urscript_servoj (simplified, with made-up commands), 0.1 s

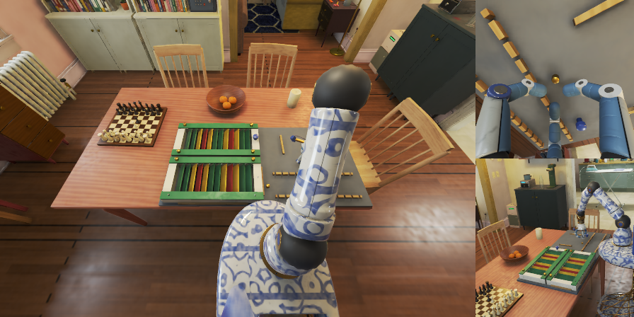R joints 8 38 -21 111 23 35 12, 453 -178 78, 0 0 -100, 57 -82 -1, 28, tips 0 -22 132, 19 11 133, -19 11 133. Torso joints 522. Base. Head 0 57. Camera 10 151 783, 54 0 -84, 0 -100 0
servoj([0.1324, 0.6633, -0.3639, 1.9430, 0.3954, 0.6113, 0.2086])
rq_move(205)
set_thumb([0.000, -0.022, 0.132])
set_index([0.019, 0.011, 0.133])
set_middle([-0.019, 0.011, 0.133])
set_torso([0.522])
set_base([0.000, 0.000, 0.0000])
set_head([-0.0014, 1.0015])

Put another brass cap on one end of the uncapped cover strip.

servoj([0.1597, 0.7166, -0.3318, 1.9413, 0.4226, 0.5538, 0.1854])
rq_move(204)
set_middle([-0.019, 0.010, 0.132])
set_head([-0.0011, 1.0003])
